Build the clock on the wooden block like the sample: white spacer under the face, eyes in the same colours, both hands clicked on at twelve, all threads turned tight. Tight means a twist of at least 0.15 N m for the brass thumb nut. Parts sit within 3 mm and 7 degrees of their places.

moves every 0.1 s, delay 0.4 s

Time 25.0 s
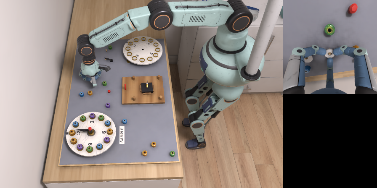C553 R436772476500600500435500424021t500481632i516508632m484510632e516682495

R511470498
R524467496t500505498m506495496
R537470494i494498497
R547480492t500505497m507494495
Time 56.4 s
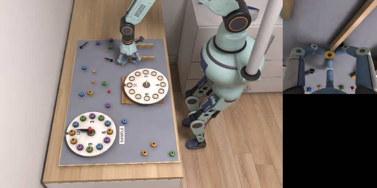C553 R481776514500600500516500401026t500479633i519511632m483510632e531642514

R501502500t500504497i494496496m507496495
Ri493496496
hold
R500497500i494497497
R500493500
R500487500
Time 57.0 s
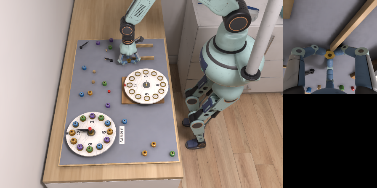C553 R481776514500600500516500401022t500480632i517510632m485509632e531642514

R501480499500499500500
R502469495500496500500
R505461489500492500500
R510461480500485500500
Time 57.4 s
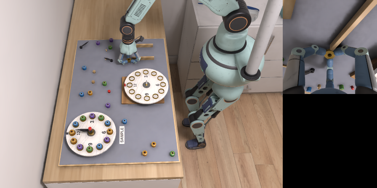C553 R481775514500600500516500401021t500480632i516510632m485509632e532641514

R514467472500479499500
R515477467500475499500
R516487465500474500500
R517495465500473500500
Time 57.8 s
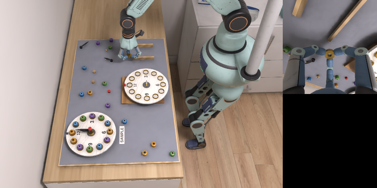C553 R482762512500600500522500402021t500480632i516510632m485509632e539633513

R517498465500473500500
R517500465500474499500
R516500465499474499500
R517501465499473500500
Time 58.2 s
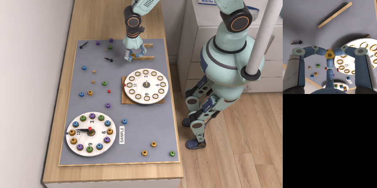C553 R488751498500600501555501416021t500480632i516510632m485509632e548625507

R517501465500474500500
R515502468500476500500
R514503471499478500500
R511505478499483500500
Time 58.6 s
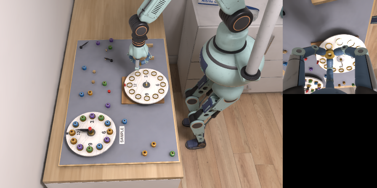C553 R496751483500600500583500445021t500480632i516510632m485509632e551624501

R507506485500489500500
R503504493500495499500
Ri495496497m505496497
hold
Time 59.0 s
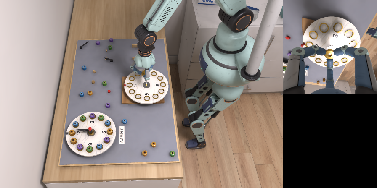C553 R502752468500600500598501479021t500480632i516510632m485509632e554624494

hold
hold
R501504500
R502508501
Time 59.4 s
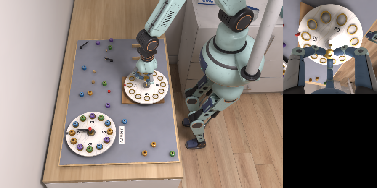C553 R504753464500600500599500490021t500480632i516510632m485508632e553625492

R501511501
R500512500
R500512500
R500513500
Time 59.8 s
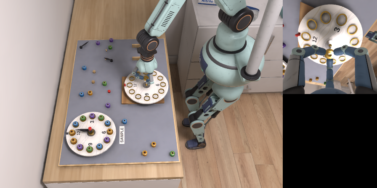C553 R504754464500600500599500489021t500480632i517509632m485508632e553625492

R500513500
R500511500500500501500
R500507500
hold
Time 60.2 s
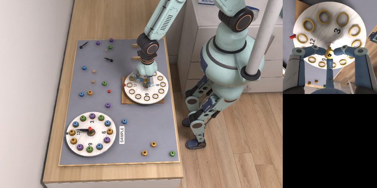C553 R505759465500600500599500489021t500480632i517509632m485508632e550627490

hold
R499501501500511500500t500507496i492495495m508494495
R499500501500524500500t500508495i491494494m510493493
R499500501500536500500
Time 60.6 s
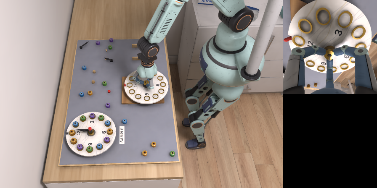C553 R505763465499600500599501489021t500480632i516509631m486508630e548629489

R499500501500546500500
R499500501499551500500t500507496
R499500501499552499500
R499500502500553499500
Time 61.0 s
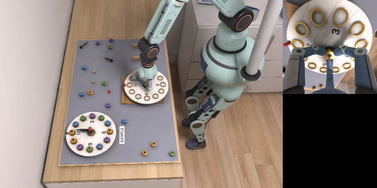C553 R505764464500600500596501473020t500481631i515509631m485509631e548630489

R500500502500551500500
R500500502500552500500
R500500502500552499500
R500500502500552499500
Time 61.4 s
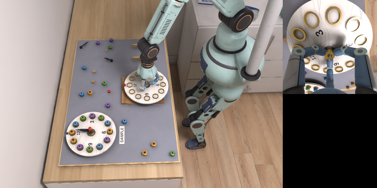C553 R505764464500600500554500416020t500481631i515509631m485509631e548630489

R501500502500552500500
R501500502500551500500
R501500502500553500500
R501500502500552500500
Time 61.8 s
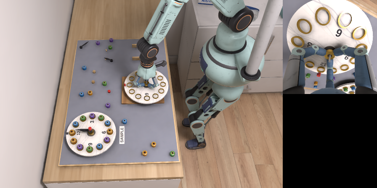C553 R504764465500600501481501402020t500481631i515509631m485509631e548630489

R501500502499552500500
R502500502499552500500m509491493
R502500502500551500500
R502500501500551500500
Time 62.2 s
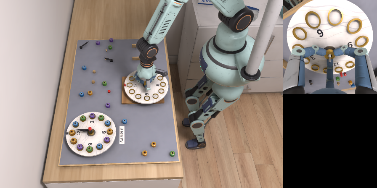C553 R504764465500600501417501444020t500481631i516509631m486509631e547630489

R502500501500551500500
R502500501500551499500
R502500500500552499500
R501500500500552500500
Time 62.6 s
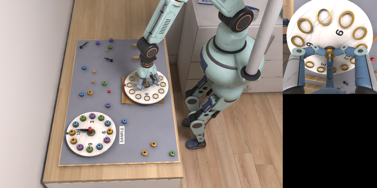C553 R504764465500600500402500518020t500481631i516509631m486509631e548630489

R501500500500552500500
R501500500500552500500
R500500500500550500500
R500500500500551500500
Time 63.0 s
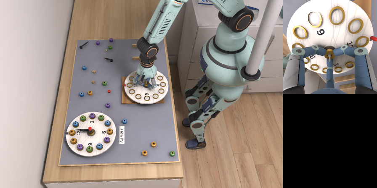C553 R505764465501600500442500581020t500481631i516509631m486508631e547630489

R500500499500549500500
R500500499500541500500
R500500500500530500500
R500500500500516500500
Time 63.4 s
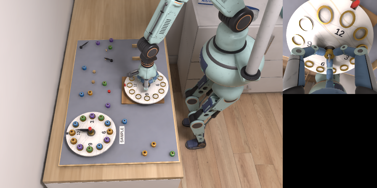C553 R505764465500600500516500599020t500480631i516508631m486508631e548630489

hold
Rm508492494
hold
Rt500506497i493496496m506494496
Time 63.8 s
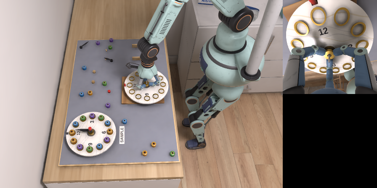C553 R505764465500600500570500571020t500480631i516508631m486508631e548630489

Rt500502499i498498499m503498499
Rt500499500i501500500m500501500
Rt500497500i503501500m498502500
hold
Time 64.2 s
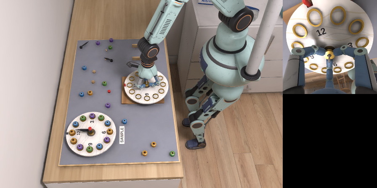C553 R505764465500600500573500568020t500480631i516509631m485507631e548630489

Ri502501500
Ri501501500
Rm498501500
R500500500500498500500i501501501m497502501
R499499500500486500500t500500501i501501501
R499499500500472500500
